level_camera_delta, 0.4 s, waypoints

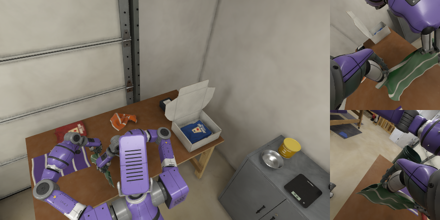R -279 1135 598, 1 100 0, -86 1 -50, 0, tips 13 47 121, 23 55 125, 3 56 126, -12 51 122. L -363 1136 724, -1 100 0, -86 -1 -51, 0, tips 19 -49 121, 23 -59 126, 5 -48 121, -13 -51 122. Base. Camera 1390, 5 70 71, 100 -8 0

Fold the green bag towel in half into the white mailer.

R499500499500500501500t507530482i496478489m501487494r500500500 L499500500499500499500t501474484i497525489m500503498r500499500 B502430500
